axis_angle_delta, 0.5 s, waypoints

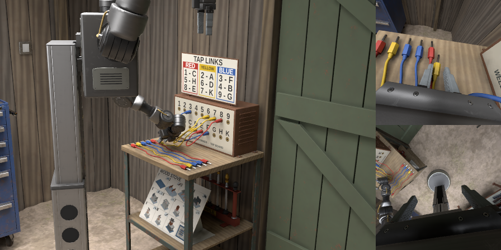R 378 -78 1444, 0 0 -100, 0 -100 0, 110. L 337 639 824, -28 71 -64, 93 37 0, 26. Base. Camera 1 -1576 1510, 20 94 -26, 98 -21 2

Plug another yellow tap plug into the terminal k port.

right position: 0.0 0.0 0.0; rotation: -0.16 0.99 -0.02 0.1
left position: 0.9 0.3 -0.3; rotation: 0.17 -0.08 -0.98 0.4
base: 0.0 0.0 -0.1
